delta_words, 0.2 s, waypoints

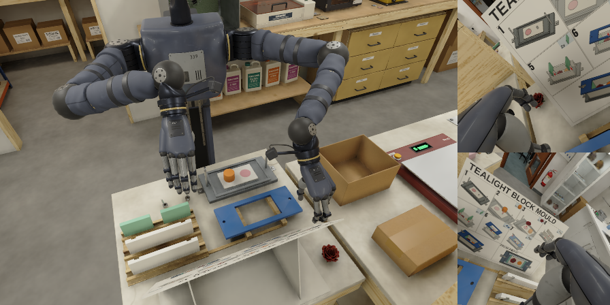R -114 492 489, 0 100 0, 17 0 -99, 96, tips 15 -12 123, 21 106 124, 4 106 125, -13 107 122, -28 104 102. L 202 665 499, 0 100 1, -39 -1 92, 66, tips 15 -6 124, 24 -87 125, 6 -87 125, -10 -40 66, -21 -40 59. Base. Camera 774, -3 67 74, 100 4 0

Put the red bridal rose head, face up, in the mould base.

R down 1 tipaway 0 L right 37 down 13 near 47 tipnear 1 cw 5 open 1t500500500i500500500m500500500l500500500 B500500500
